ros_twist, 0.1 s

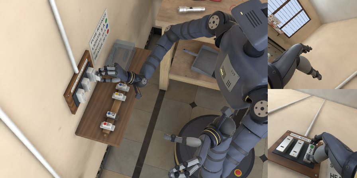R 648 -225 222, 99 -11 0, -1 -1 100, 41, tips 16 17 125, 24 73 126, 6 73 125, -10 43 56, -22 41 51. L 496 351 594, 98 -18 13, -15 -97 -21, 96, tips 15 12 123, 21 -106 124, 4 -106 125, -13 -107 122, -28 -104 102. Base. Camera 636 643 1480, -9 -51 -85, -97 23 -4

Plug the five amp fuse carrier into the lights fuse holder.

right_twist: {linear: {x: -0.052, y: 0.044, z: 0.003}, angular: {x: 0.00, y: 0.00, z: 0.00}}
right_gripper: {position: 0.046}
right_thumb: {thumb_x: 0.001, thumb_y: -0.014, thumb_z: 0.001}
right_index: {index_x: 0.000, index_y: 0.017, index_z: 0.001}
right_middle: {middle_x: -0.001, middle_y: 0.017, middle_z: 0.002}
right_ring: {ring_x: 0.000, ring_y: 0.000, ring_z: 0.000}
right_little: {little_x: 0.000, little_y: 0.000, little_z: 0.000}
left_twist: {linear: {x: 0.000, y: 0.000, z: 0.000}, angular: {x: 0.00, y: 0.00, z: 0.00}}
left_gripper: {position: 0.096}
left_thumb: {thumb_x: 0.000, thumb_y: 0.000, thumb_z: 0.000}
left_index: {index_x: 0.000, index_y: 0.000, index_z: 0.000}
left_middle: {middle_x: 0.000, middle_y: 0.000, middle_z: 0.000}
left_ring: {ring_x: 0.000, ring_y: 0.000, ring_z: 0.000}
left_little: {little_x: 0.000, little_y: 0.000, little_z: 0.000}
cmd_vel: {linear: {x: 0.000, y: 0.000}, angular: {z: 0.00}}
